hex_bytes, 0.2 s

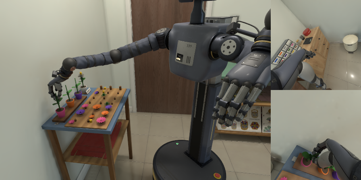R -474 440 884, -5 100 -6, -97 -3 26, 5, tips 14 38 124, 24 58 125, 6 58 125, -10 43 56, -22 42 51. L 224 228 357, 0 100 0, 85 0 53, 96, tips 15 12 123, 21 -106 124, 4 -106 125, -13 -107 122, -28 -104 102. Base. Camera 588, -2 43 90, 100 5 0

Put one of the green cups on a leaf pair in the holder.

800800800800800800F457F37C281380A8318117FE831814800800800800800800800800800800800800000800800800800800800800800800800800800800800800800800800
